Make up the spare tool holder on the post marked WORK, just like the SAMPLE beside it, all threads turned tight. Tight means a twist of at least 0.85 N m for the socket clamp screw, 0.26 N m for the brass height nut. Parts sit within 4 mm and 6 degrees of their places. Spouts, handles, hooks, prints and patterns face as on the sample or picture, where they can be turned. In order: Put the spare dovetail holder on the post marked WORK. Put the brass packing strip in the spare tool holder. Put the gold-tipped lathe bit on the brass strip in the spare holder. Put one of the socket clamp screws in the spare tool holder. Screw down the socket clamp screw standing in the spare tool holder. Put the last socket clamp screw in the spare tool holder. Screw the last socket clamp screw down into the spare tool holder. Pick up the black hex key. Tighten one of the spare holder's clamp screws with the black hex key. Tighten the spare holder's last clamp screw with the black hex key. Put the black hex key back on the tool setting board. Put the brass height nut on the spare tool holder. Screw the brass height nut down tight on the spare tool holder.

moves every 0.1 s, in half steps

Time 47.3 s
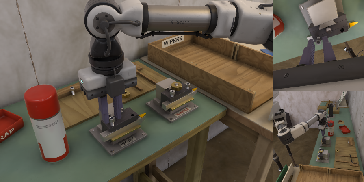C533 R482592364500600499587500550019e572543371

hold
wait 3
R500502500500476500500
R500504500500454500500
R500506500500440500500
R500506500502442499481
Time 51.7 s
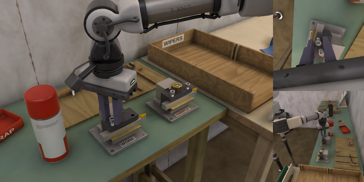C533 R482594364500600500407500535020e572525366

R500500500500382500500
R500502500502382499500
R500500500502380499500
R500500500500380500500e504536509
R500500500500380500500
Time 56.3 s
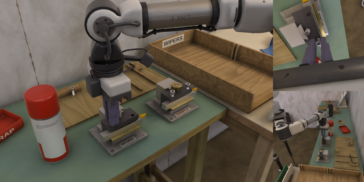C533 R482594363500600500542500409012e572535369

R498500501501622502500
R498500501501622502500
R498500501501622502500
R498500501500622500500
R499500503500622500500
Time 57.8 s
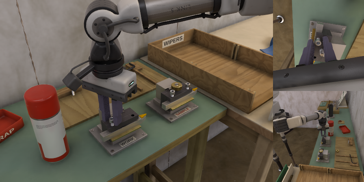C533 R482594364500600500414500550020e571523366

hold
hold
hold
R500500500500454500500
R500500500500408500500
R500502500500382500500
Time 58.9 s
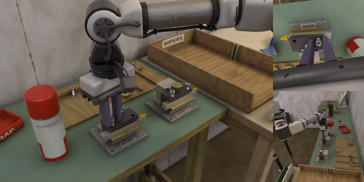C533 R482594363500600500438500422020e572534369

R500500500500380500500
R500500500502380499500
R500500500502380499500
R500500500499380498500
R500500500499380498500e498530505
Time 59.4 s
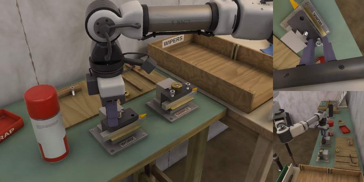C533 R482594364500600500535500406020e572540370

R500500500500380500500
R499500498500380500500
R500500500500380500500
R500502500502380499500
R500502500502380499500
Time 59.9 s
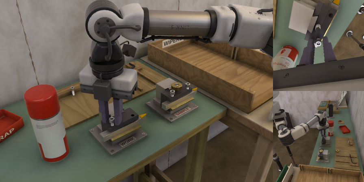C533 R482594364500600500598500482020e572546371

R500500500500380500500
R500500500500380500500
R500500500500380500500
R500500500502380499500
R500500500502380499500e502490499
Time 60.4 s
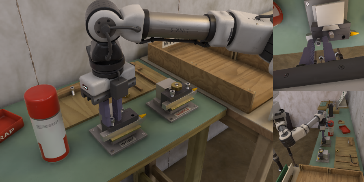C533 R482594363500600500565500576020e571549371

R500500500500388500500e499480498
R500500500499426498500
R500500500500468500500
hold
R500498500500500500480
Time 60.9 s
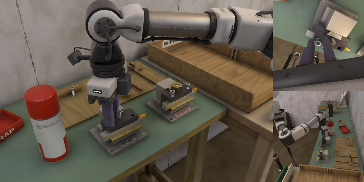C533 R482594363500600500527500596020e572547371

hold
hold
hold
hold
hold
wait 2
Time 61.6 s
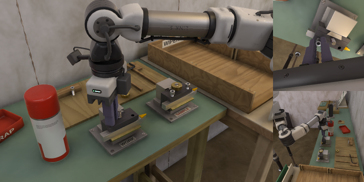C533 R482594363500600500527500596011e571547371

R500500500500548500500
R500500500500594500500
R500502500500620500500
R500502500500620500500
R500500500500622500500
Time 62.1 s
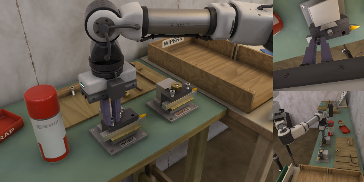C533 R482594363500600500589500546011e572543371

R500500500500622500500
R500500500500622500500
R500500500501620502500
R500500500501622502500
R500500500501622502500
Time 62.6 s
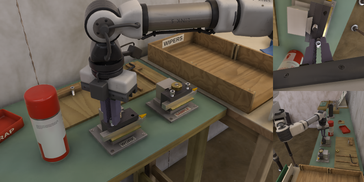C533 R482594363500600500584500446011e572537370

R500500500498622501500
R500500500499620503500
R500500500501622502500
R498500501500622500500
R498500501500622500500
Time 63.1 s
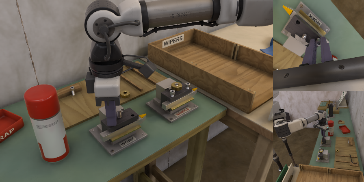C533 R482594363500600500495500400011e572530368

R498500501500622500500
R498500501500622500500
R501500502501622502500e502482493
R501500502501620502500e504506500
R499500503500622500500
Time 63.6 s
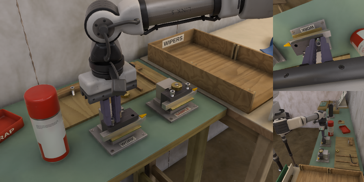C533 R482594363500600500411500454011e572525366

R498500501500622500500e497492499
R498500501500622500500e501504502
R501500502500622500500
R501500502500614500510e502500499
R501500502500576500508
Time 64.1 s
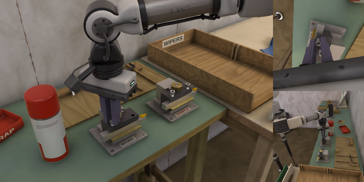C533 R482594363501600500414501551011e571524366

hold
hold
hold
hold
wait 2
R500500500500454500500
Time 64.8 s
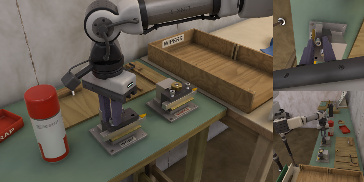C533 R482594364500600500417501556019e571525366

R500500500500408500500
R500502500500380500500
R500502500500378500500e500538511
R499500498502378499500
R499500498500378500500
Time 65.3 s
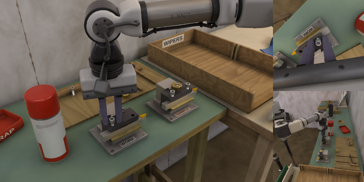C533 R482594364500600500405500468019e572532368

R500500500500378500500
R500500500500378500500
R500500500502380499500
R500502500500380500500
R500500500500378500500e498530505
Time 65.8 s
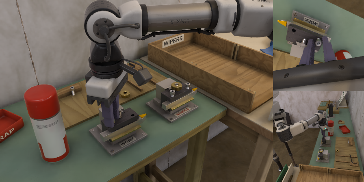C533 R482594363500600500480500402019e572538370

R500500500500378500500
R500500500502378499500
R500500500500378500500
R500500500500378500500
R500500500500378500500
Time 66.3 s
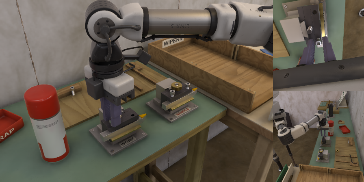C533 R482594364500600500575500434019e572544371

R500500500502378499500
R500500500502378499500
R500500500500380500500e494522502
R500500500499380498500
R500500500500378500500
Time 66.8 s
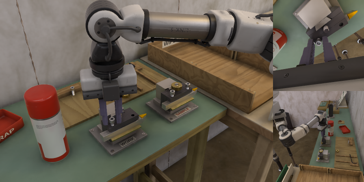C533 R482594363500600500595500532019e571549371

R500500500502378499500e500496500
R500502500502378499500e504482499
R500500500502386499500
R500500500500424500500
hold
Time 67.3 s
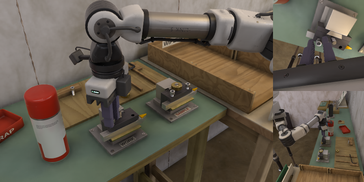C533 R482594363500600500530500595019e571548371

hold
R500500500499500498481
hold
R500502500500500500500
hold
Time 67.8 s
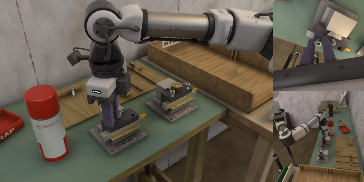C533 R482594364500600500527500596018e571548371

hold
hold
hold
hold
R500500500500546500500
R500500500500594500500
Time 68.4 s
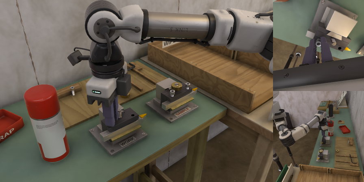C533 R482594364500600500536500593011e571548371

R500500500500620500500
R500500500500620500500
R500500500498622501500
R500500500498622501500
R500500500501622502500
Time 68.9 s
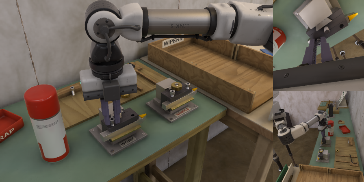C533 R482595364500600500599500516011e572543370

R500500500501622502500
R500500500500622500500
R499500498498622501500
R499500498501620502500
R498500501501620502500
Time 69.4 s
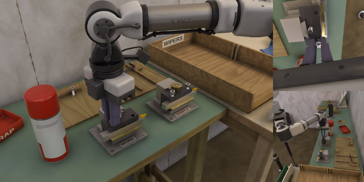C533 R482595364500600500563500422011e572537369

R498500501500622500500
R498500501500622500500
R498500501501622502500
R498500501501622502500
R499500503501622502500
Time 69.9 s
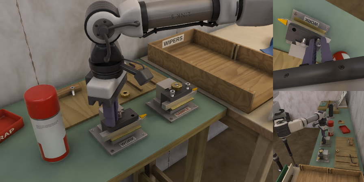C533 R482595363500600500464500407011e572529368

R499500503501622502500
R499500503501622502500e499476492
R499500503500622500500e498502501
R499500503500622500500
R499500503501622502500e501494497
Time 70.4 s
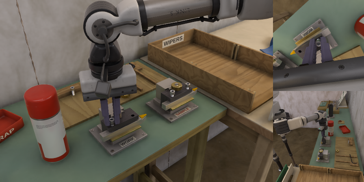C533 R482595363501600500401501484011e571525367

R501500502501622502500e504504500
R501500502501614502510
R501500502500574500508
R501500502500532500500
hold
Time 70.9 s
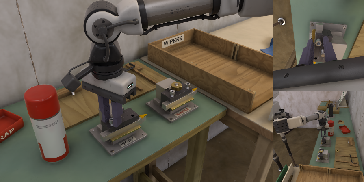C533 R482595363500600500417501556021e571524366

hold
hold
hold
hold
R500500500500454500500e502520506
R500500500500406500500
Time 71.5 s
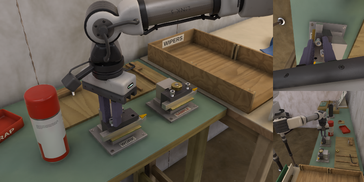C533 R482595363500600500412500548019e572525366

R500500500500380500500
R500500500502380499500
R500500500502378499500
R500500500500378500500
R500500500500378500500
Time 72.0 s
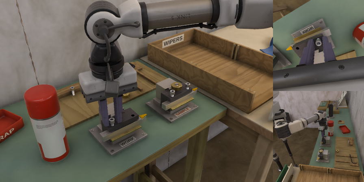C533 R482595363500600500414500449019e572533368

R500500500500378500500e503534507
R500500500502378499500
R500500500502378499500
R500500500500378500500
R500500500500378500500
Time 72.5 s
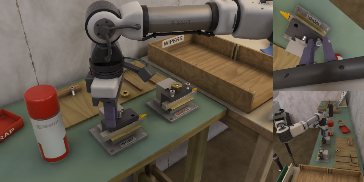C533 R482595363500600500502500400019e572540370

R500500500500380500500
R500500500502380499500
R498500501502378499500
R500500500502378499500e497524503
R500500500499378498500
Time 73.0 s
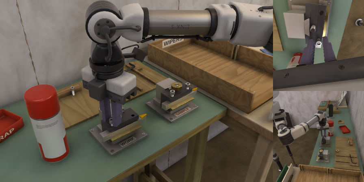C533 R482594364500600501587501451019e572545371

R500500500499378498500
R500500500500378500500
R500500500500378500500
R500500500502378499500
R500500500502378499500
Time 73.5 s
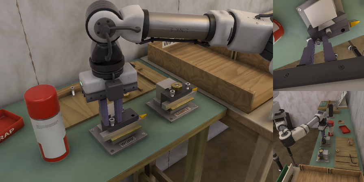C533 R482594364500600500586500551019e571549371

R499500498500378500500e504484499
R500500500500386500500
R501498502500426500500
R500500500500468500500
hold
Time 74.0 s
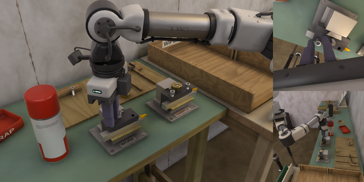C533 R482594364500600500528501596019e571548371

R500500500502500499481
R500500500
hold
hold
hold
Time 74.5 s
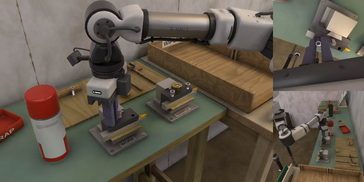C533 R482594363500600500527500596012e571547371

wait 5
R501500502
hold
hold
R501500502500546500500
R501500502498594501500
R501500502498620501500
R501500502500622500500
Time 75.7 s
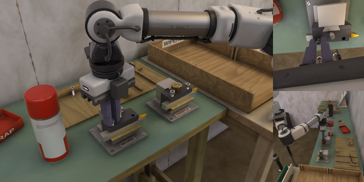C533 R482594363500600500577500564012e572545371

R501500502500624500500
R501500502500624500500
R501500502500624500500
R501500502500622500500
R501500502501622502500
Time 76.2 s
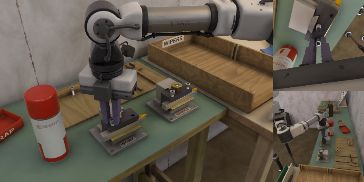C533 R482595363500600500594500465012e572540370

R499500503501622502500
R499500503500624500500
R499500503500624500500
R499500503501624502500
R499500503501622502500
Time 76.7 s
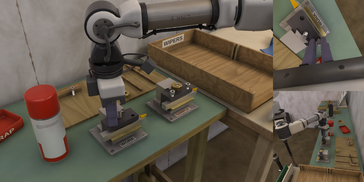C533 R482595363500600500516500401012e572533369

R499500503501622502500
R499500503501624502500
R499500503501624502500
R499500503500624500500
R499500503500622500500e497490497
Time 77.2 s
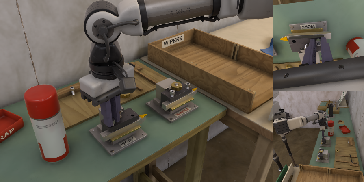C533 R482595363501600500423500437012e571525367

R499500503501622502500e503506501
R499500503501622502500
R499500503501624502500e502498499
R499500503500624500500e501504502
R499500503500616500510
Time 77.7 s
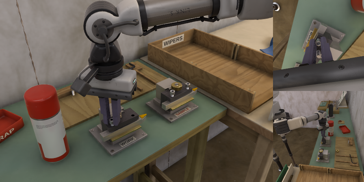C533 R482595363501600500406501535012e571526367

R499500503501576502508
R499500503501534502500
hold
hold
hold
hold
